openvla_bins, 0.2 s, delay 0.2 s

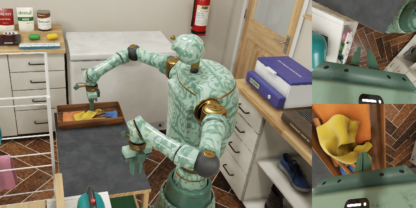R -369 23 2061, -8 86 50, -29 -50 81, 1. L -82 269 1450, -8 86 50, 90 -16 41, 20. Base. Camera 1132, 8 -86 -50

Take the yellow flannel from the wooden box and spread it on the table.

128 124 125 128 128 128 12 128 128 128 128 128 128 46 128 128 128
